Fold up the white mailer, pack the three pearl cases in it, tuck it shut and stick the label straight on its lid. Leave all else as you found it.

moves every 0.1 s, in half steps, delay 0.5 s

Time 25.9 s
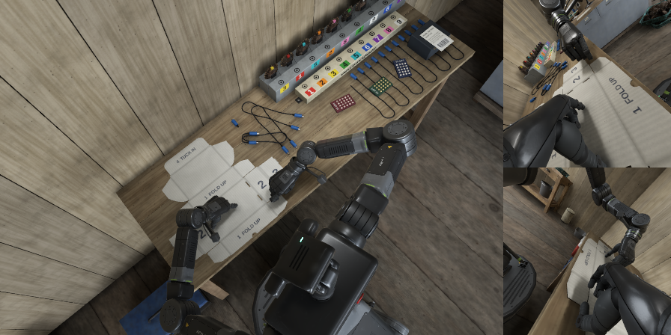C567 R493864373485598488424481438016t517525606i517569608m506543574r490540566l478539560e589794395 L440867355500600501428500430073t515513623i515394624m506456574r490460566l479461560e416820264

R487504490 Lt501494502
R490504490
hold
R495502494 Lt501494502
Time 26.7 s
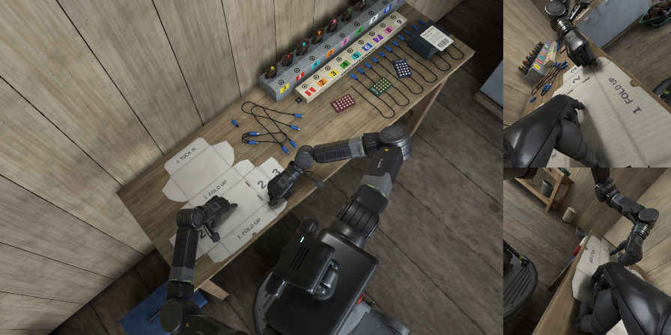C567 R492870371486598488424482438016t517524606i517569608m506543574r490540566l478539560e587801394 L440867355500600500428500430073t515513623i515394624m506456574r490460566l479461560e416820264

R491476492
R488468492t500503499 Lt501493502
R487468490t500504498
R488476492t500505498
hold
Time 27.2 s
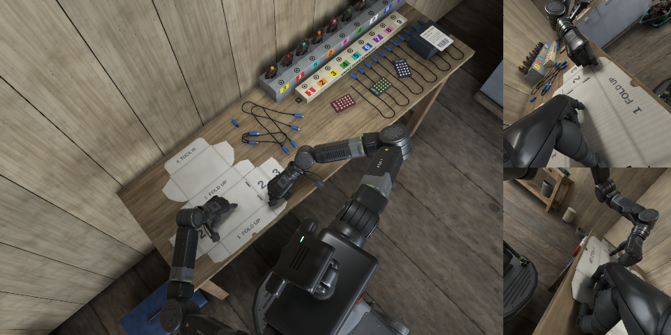C567 R492870371486598488424481438017t517524607i517569608m506543574r490540566l478539560e587801394 L440867355500600500428500430073t515513623i515394624m506456574r490460566l479461560e416820264

Rt499506498
Rt499507498
Rt499507497 Lt502492503i500501500
Rt499507497
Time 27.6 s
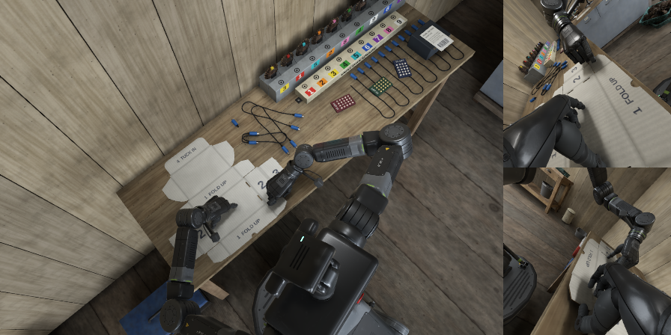C567 R491865370486598488424481438019t518522608i517569608m506543574r490540566l478539560e587799394 L440867355500600500428500430073t515513623i516394624m506456574r490460566l479461560e416820264

Rt499507498
R493498495t499507498
R499500498 Lt503492503i500503501
R508506507 Li500504501
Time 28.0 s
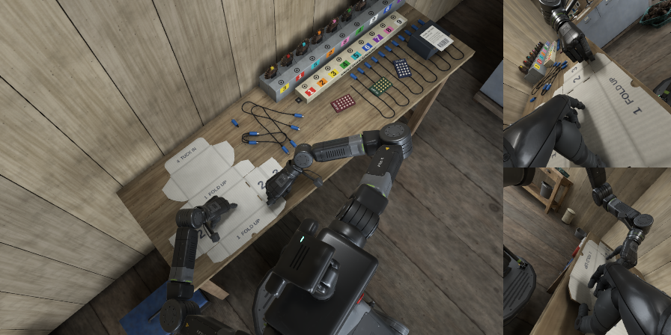C567 R490864370486598488424481438018t518522607i517569608m506543574r490540566l478539560e587799395 L440867355500600501429500430073t514513623i516394624m506456574r490460566l479461560e416820263

R513514510t499507499 Lt503491503i500506502
R513524510 Li500507502
R507528505t500498502 Li500509503
R500530500498502501500t501495502 Li500510503
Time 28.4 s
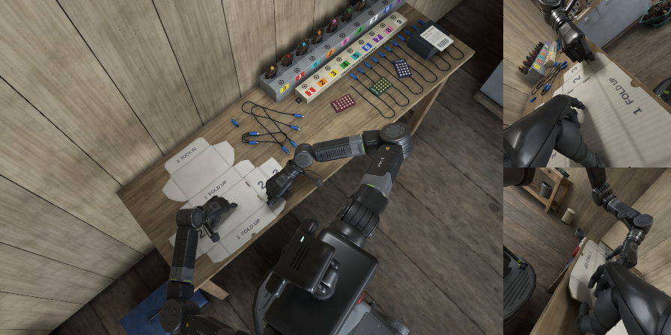C567 R490864370486598488424481438017t517524606i517569608m506543574r490540566l478539560e587799395 L440867355500600501428500430073t514513623i515394623m506456574r490460566l479461560e416820263

R493522495498502504500 Lt503491503i500511503
R488512492498500504500t500497501 Li500511503
R490500490493500508500t500498500 L499514496i500512503
R492498491486500514500
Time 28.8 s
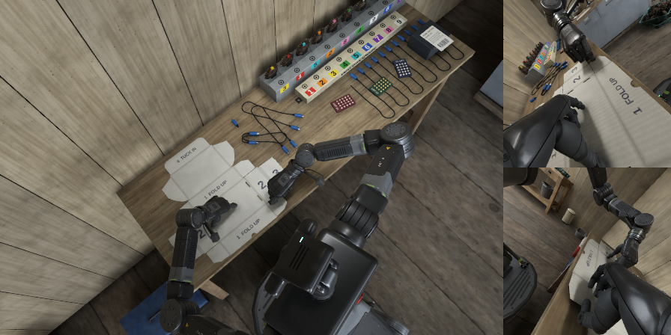C567 R492866371486598487424481438010t516531604i517569608m506543574r490540566l478539560e588798394 L440867355500600501428500430073t515513623i515395623m506456574r490460566l479461560e416820264

R496492495479500525500t500499500 Lt503490503i501512503
R497488497475500530500
R496482498477500529500
R493476495484500518500t501501500
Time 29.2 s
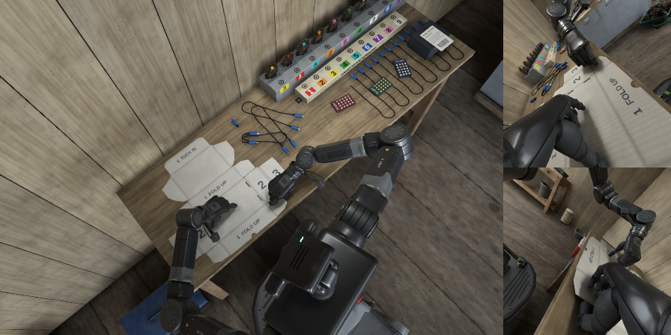C567 R492870371484598487424479438015t517526606i517569608m506543574r490540566l478539560e588800394 L440867356500600501428501430072t515513623i515396624m506456574r490460566l479461560e416820264

R488470492493500508500
R482464484500500497500
R473464476508500488500t500502500
R464470468515498480500
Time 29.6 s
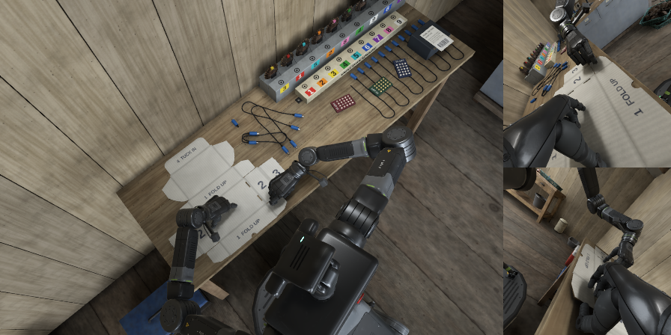C567 R491868370472593477428464441017t517524607i517569608m506543574r490540566l478539560e590801392 L440867356500600501428501430071t515513623i515398625m506456574r490460566l479461560e416820264

R458478464518500478500 Lt502491502
R456486464518500478500t500502499
R454494462518500481500
R449500459515500483500
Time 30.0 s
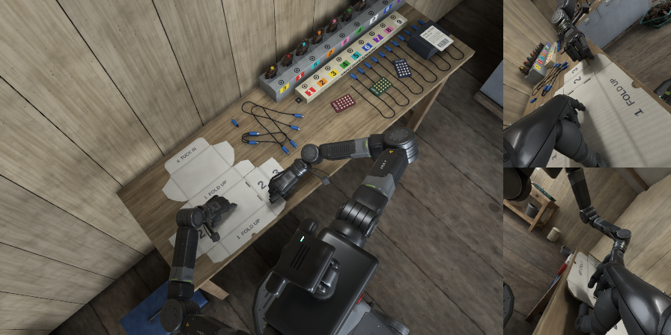C567 R490863369465589472430455444017t517524607i517569608m506543574r490540566l478539560e591801391 L440867356500600501428501430070t516512623i515398625m506456574r490460566l479461560e416820264

R448506457511502488500
R449516459t500501500
R456524464
R463534470
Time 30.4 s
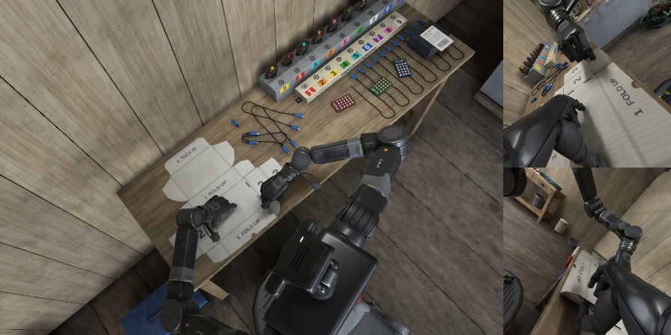C567 R484859363478596481426470439016t517525607i517569608m506543574r490540566l478539560e585803394 L440867356500600501428501430070t516512623i515398625m506456574r490460566l479461560e416820264

R474536477 Lt501492502
R482534484
R491524489
Rt500500501
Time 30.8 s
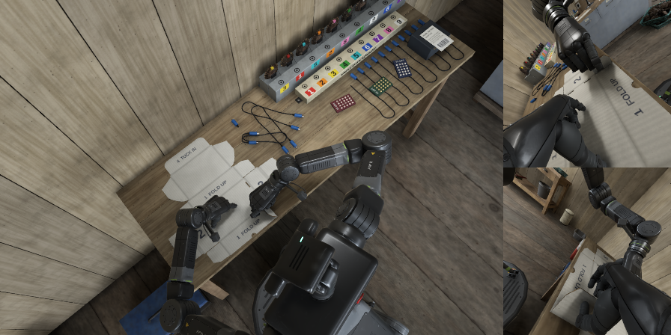C567 R475861356486598488424481438015t517525606i517569608m506543574r490540566l478539560e573814395 L440867356500600501428501430070t516512623i515398625m506456574r490460566l479461560e416820264

R501490502
R505466509
R509442521t500499501
R512426534 Lt501492502i500510502
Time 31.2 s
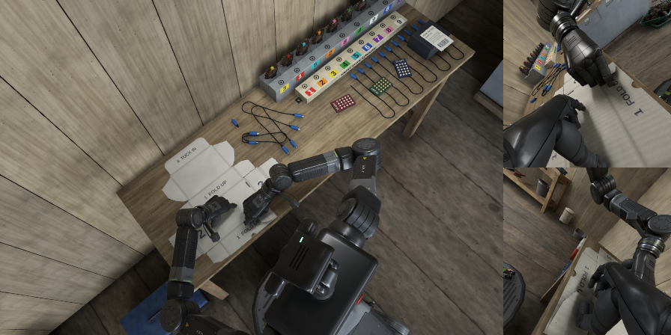C567 R469867351486598488424481438015t517526606i517569608m506543574r490540566l478539560e568822393 L440867356500600501428501430070t516512623i515398625m506456574r490460566l479461560e416820264

R514430553t500499500
R510444576
R505464596499498498500 Lt501493502
R501478607 Lt501494501
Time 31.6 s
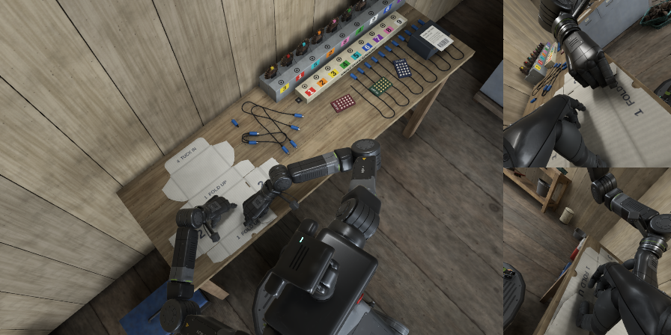C567 R469866351485598488424481438015t517526607i517569608m506543574r490540566l478539560e568821393 L440867356500600501428501430070t515512623i515398625m506456574r490460566l479461560e416820264

R497488608 Lt501495501
R492496609
R484504608 Lt500495501
R476514604
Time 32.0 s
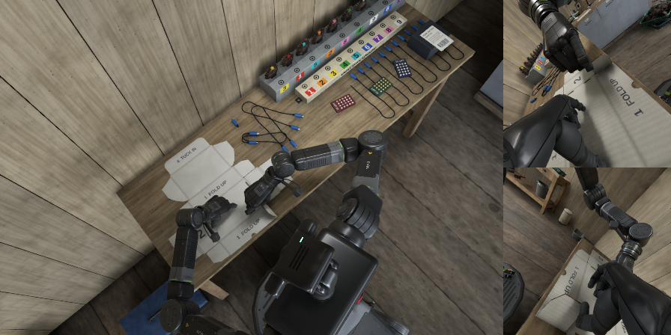C567 R472854361485598488424481438016t517525607i517569608m506543574r490540566l478539560e571813397 L440867356500600501428501430070t515512623i515398625m506456574r490460566l479461560e416820264

R466522602
R461530598
R461546583
R466566560 Li501511502
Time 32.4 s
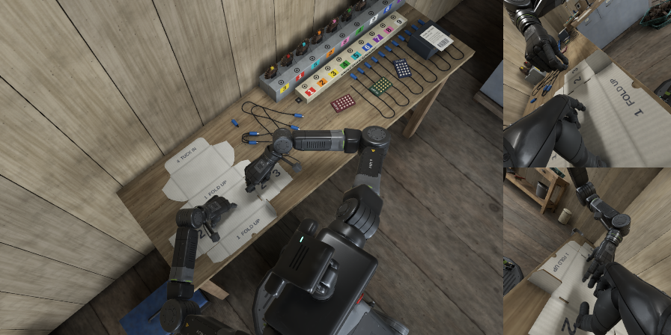C567 R472851381486598487424481438016t517525607i517569608m506543574r490540566l478539560e572810398 L440867356500600501428501430070t515512623i515398625m506456574r490460566l479461560e416820264

R476564534 Lt500496500
R488540514
hold
Lt499495501
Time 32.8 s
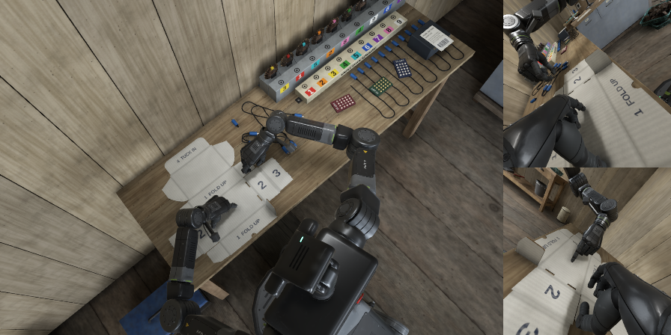C567 R467854400486598487424481438016t517525607i517569608m506543574r490540566l478539560e562814399 L440867356500600501428501430070t515512623i515398625m506456574r490460566l479461560e416820264

hold
hold
hold
hold
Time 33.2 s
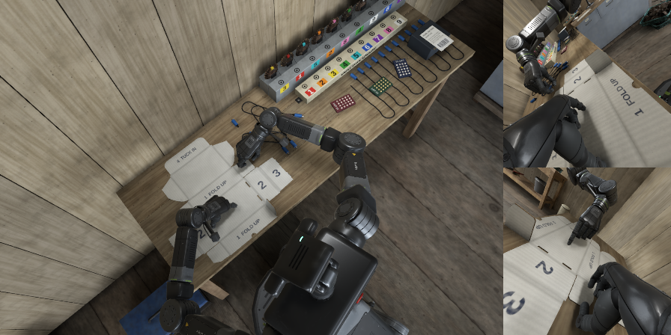C567 R462865409486598487424481438016t517525607i517569608m506543574r490540566l478539560e553819397 L440867356500600501428501430070t516512622i516398624m506456574r490460566l479461560e416820264

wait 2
R499516496501500502500e504500499
R501532494501502502500
R498534491
R494522492 Li500510502
R487508490
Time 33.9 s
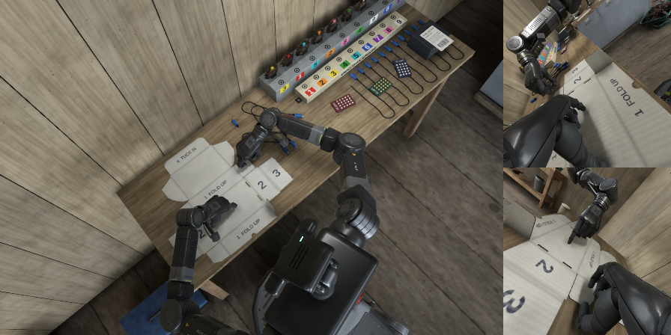C567 R462865409486598488424481438016t517525607i517569608m506543574r490540566l478539560e553819397 L440867356500600501428501430069t515512622i516398625m506456574r490460566l479461560e416820264

R486506488
R488506489
hold
R494504492
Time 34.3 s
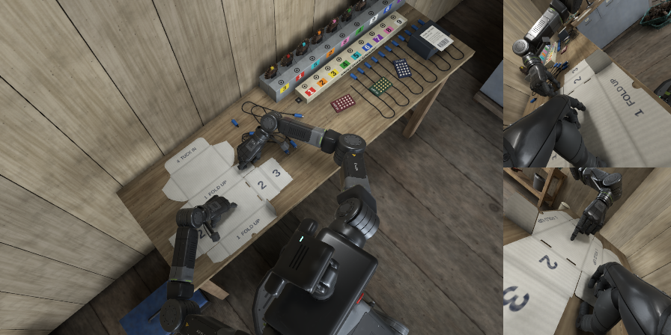C567 R462870408485598488424481438016t517525606i517569608m506543574r490540566l478539560e553820397 L440867356500600501428501430069t515511622i515398625m506456574r490460566l479461560e416820264

R494502492
R494498492
R494492492
R491484492t500501500
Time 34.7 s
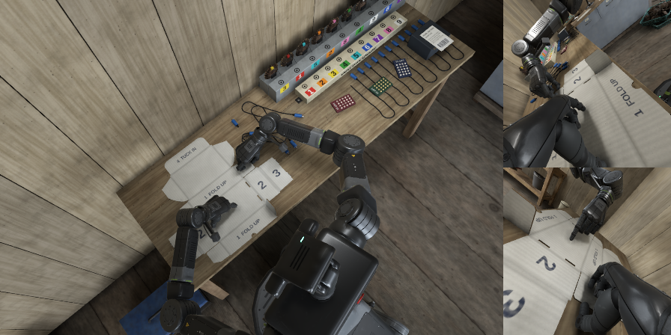C567 R461870407485598489423482438016t517525606i517569608m506543574r490540566l478539560e553820397 L440867356500600501428501430069t515511622i515399625m506456574r490460566l479461560e416820264

R490476490
R487468487 Lt500496501
R487466487t500503498
R488476489t501504498 Li501509502
Rt501504498
Rt501505498
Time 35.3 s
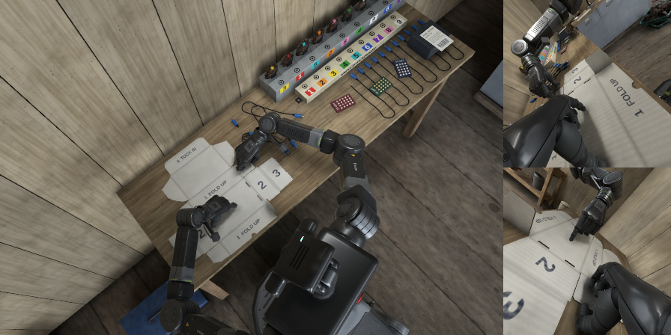C567 R461869407486598489423482438018t517523608i517569608m506543574r490540566l478539560e553820397 L440867356500600501428501430069t515511622i515399625m506456574r490460566l479461560e416820264

R495496494t501505498 Lt500497500
Rt501505498
Rt501505498
Lt499496501
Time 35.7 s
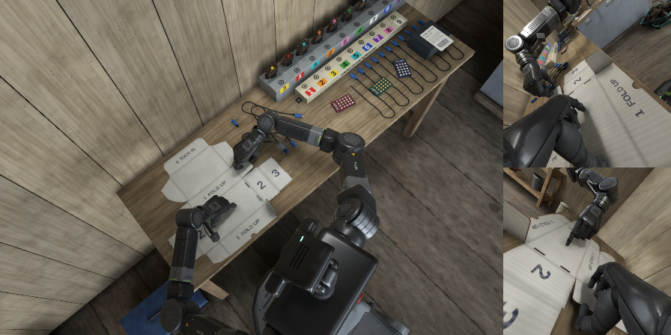C567 R459864406485598489423481438018t516523607i517569608m506543574r490540566l478539560e552819398 L440867356501600501429501430068t515511623i515400625m506456574r490460566l479461560e416820263

hold
R500502497
R507506505 Li501508502
R510516510500498500500t501504500
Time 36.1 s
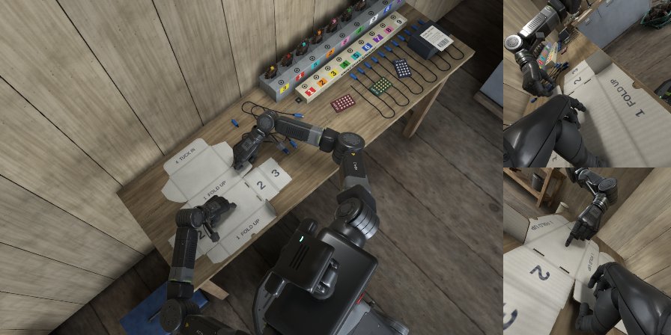C567 R459864406485598489424481438017t517524606i517569608m506543574r490540566l478539560e552819398 L440867356501600501429501430068t516511622i515400625m506456574r490460566l479461560e416820263

R510522512t500499501
R505528506498498501500t500497502
R500530500497500503500 Lt499497500
R495522494498500504500
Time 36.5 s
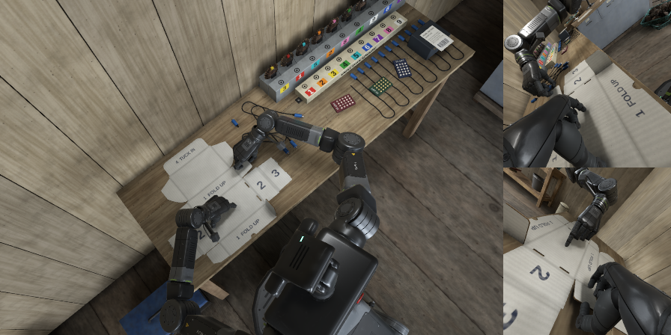C567 R459864406485598488424481438016t517525605i517569608m506543574r490540566l478539560e552819398 L440867356501600501429502430068t516511622i515401625m506456574r490460566l479461560e416820263

R488510489498500504500
R488502489493500508500
R491498492485500517500
R496492495479500525500
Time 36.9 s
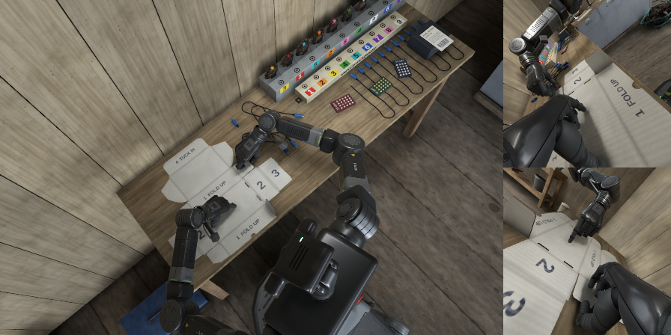C567 R461868408485598488424481438014t517527606i517569608m506543574r490540566l478539560e552820397 L440867356501600501429501430067t516510623i515400625m506456574r490460566l479461560e416820264

R499488496474500531500
R496484495477500526500t499501499
R494478492484500518500
R487470487494498505500e501492504
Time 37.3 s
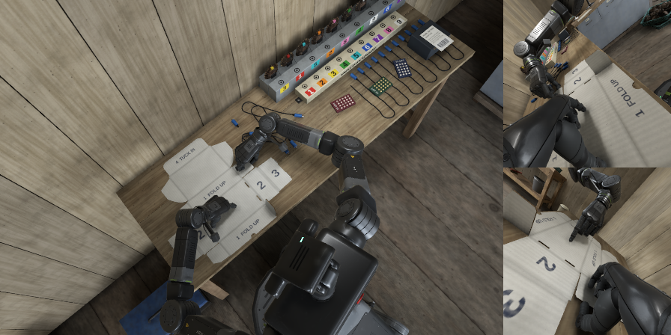C567 R460870407482597486425477438016t517525607i517569608m506543574r490540566l478539560e552822396 L440867356501600501429501430067t515511622i515401625m506456574r490460566l479461560e416820264

R479462481503498497500
R469462474511500488500
R462472466516500482500
R456482461518500478500
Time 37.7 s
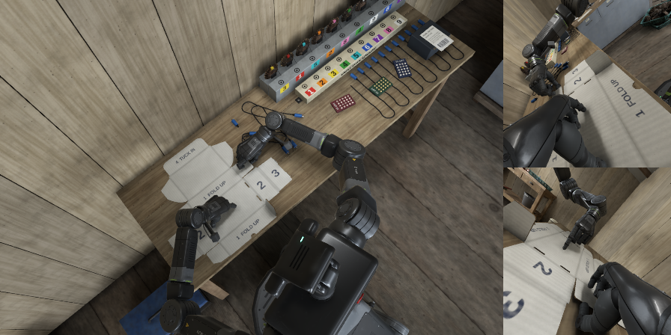C567 R460867407467590474430457443016t517524607i517569608m506543574r490540566l478539560e553825394 L440867356501600501429501430067t515511622i515401625m506456574r490460566l479461560e416820264

R454488462518500478500
R453492461516500479500
R451498458513500484500
R449506456510500490500
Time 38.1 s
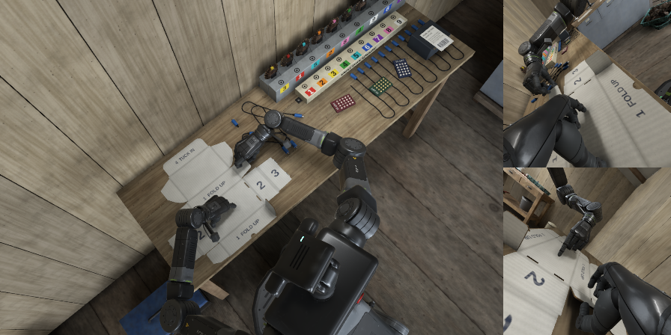C567 R457861405467591474430458442016t517525606i517569608m506543574r490540566l478539560e553823395 L440867356501600502429502430067t515510622i515402626m506456574r490460566l479461560e416820263

R452516456
R459526461
R465534469t501501500
R474536477
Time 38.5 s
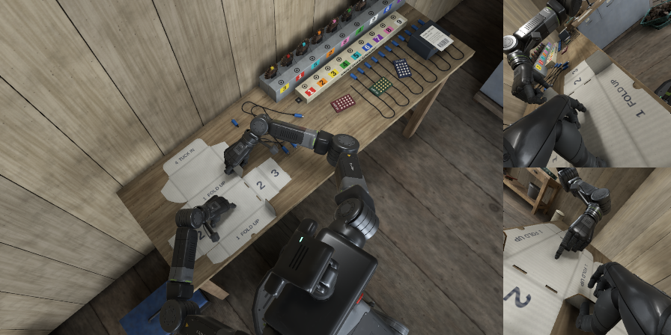C567 R450859398480597484425475438016t517525606i517569608m506543574r490540566l478539560e547820397 L440867356501600501429502430066t515510622i515402626m506456574r490460566l479461560e416820263

R483532485
R492522493
R496510495
R504488499t500500501
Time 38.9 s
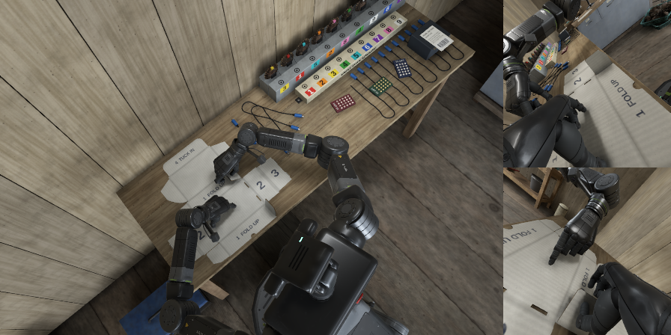C567 R441862391485598488424481438016t517525606i517569608m506543574r490540566l478539560e539822396 L440867356501600501429502430066t516510622i515402626m506456574r490460566l479461560e416820264

R513462503 Lt499498500
R527434511e532468523 Li502507501
R545418518
R570428523
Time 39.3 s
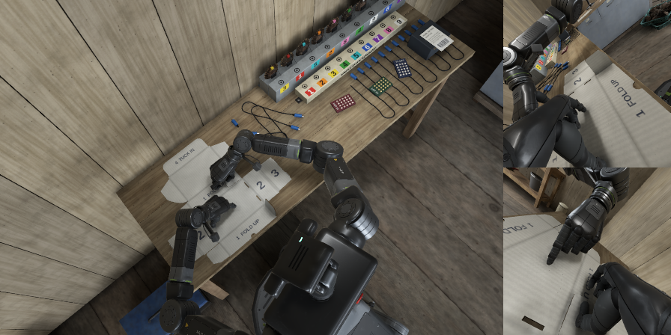C567 R437868388485598488424481438015t517525606i517569608m506543574r490540566l478539560e535824394 L440867356501600501429502430066t516510622i515402626m506456574r490460566l479461560e416820264

R591448530 Li501507502
R608472536
R611484539499502498500
R614494537
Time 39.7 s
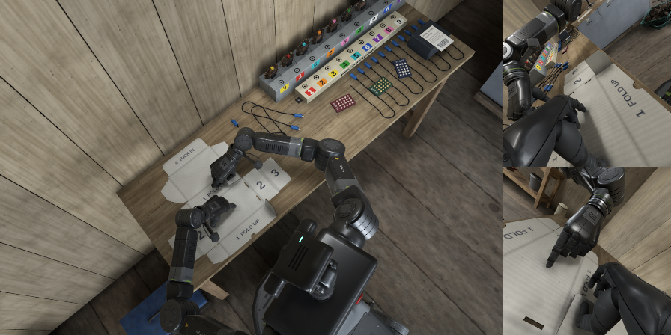C567 R439862388485598488424481438015t517525607i517569608m506543574r490540566l478539560e538822395 L440867356501600501429502430067t516510622i515402626m506456574r490460566l479461560e416820264

R613502532
R614516524
R613530519 Li501506501
R601552514e577446487
